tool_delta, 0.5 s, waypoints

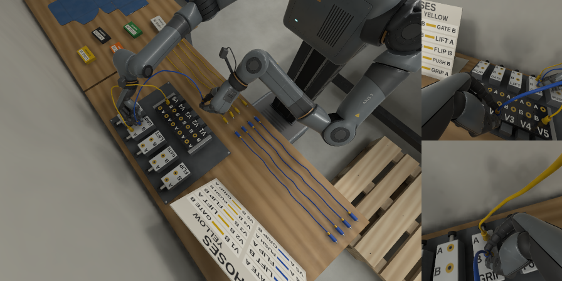R -323 683 334, 40 73 -55, -91 39 -15, 0, tips 13 36 123, 24 56 124, 6 45 64, -14 43 57. L -49 603 359, -60 74 30, 28 -16 95, 0, tips 16 -35 124, 24 -56 125, 6 -45 63, -14 -43 56. Base. Camera 754, -4 94 34, 100 5 0

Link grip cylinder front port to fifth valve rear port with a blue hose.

R490506511501499501501t506519493i499483492m500500500r500500500 L501498502500500500500t505479492i498521490m500500500r500500500 B500500500
